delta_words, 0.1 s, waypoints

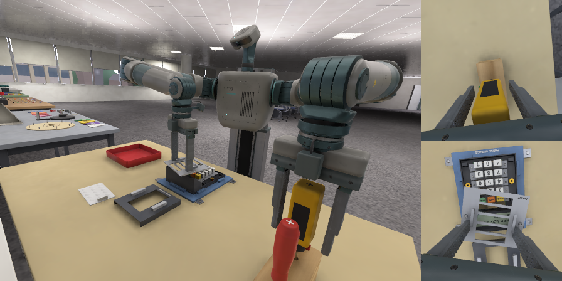R -92 274 659, 0 100 1, 60 1 -80, 95. L 175 246 295, 0 100 0, 74 0 -68, 77. Base. Camera 376, 1 27 96, 100 -5 0

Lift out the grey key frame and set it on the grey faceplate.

R left 50 near 50 cw 10 close 10 L near 1 tipaway 0 B500500500
